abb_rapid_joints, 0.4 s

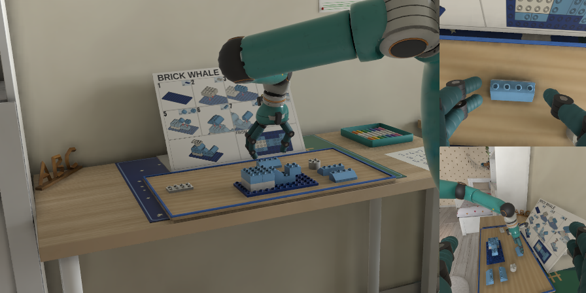R joints 27 58 6 134 107 -46 61, 397 -116 1121, 33 94 -12, 94 -32 6, 126, tips 0 -75 146, 12 74 147, -12 74 147. L joints 73 60 -68 94 -115 67 -41, 566 241 801, 29 -2 -96, -8 -100 0, 72, tips 0 45 146, 12 -44 147, -12 -44 147. Torso joints 455. Base. Camera -735 942 1228, 89 -38 -27, -41 -91 -5
T_ROB_R: MoveAbsJ [27.1,57.9,6.3,134.0,107.4,-46.2,61.5], vmax, fine, tool0;
T_ROB_R: g_MoveTo 126.1;
T_ROB_R: Set_thumb [0.0,-74.9,145.6];
T_ROB_R: Set_index [11.5,73.6,146.7];
T_ROB_R: Set_middle [-11.5,73.6,146.7];
T_ROB_L: MoveAbsJ [72.9,60.0,-67.6,93.9,-115.0,67.0,-40.9], vmax, fine, tool0;
T_ROB_L: g_MoveTo 72.3;
T_ROB_L: Set_thumb [0.0,45.4,145.8];
T_ROB_L: Set_index [11.5,-44.0,146.7];
T_ROB_L: Set_middle [-11.5,-44.0,146.5];
Set_torso [454.9];
Set_base [0.0,0.0,0.0];

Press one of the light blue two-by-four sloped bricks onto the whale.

T_ROB_L: MoveAbsJ [71.7,59.3,-68.1,93.0,-116.0,65.6,-41.4], vmax, fine, tool0;
T_ROB_L: g_MoveTo 72.8;
T_ROB_L: Set_index [11.5,-44.3,146.7];
T_ROB_L: Set_middle [-11.5,-43.8,146.4];
Set_base [-0.1,-0.1,0.0];
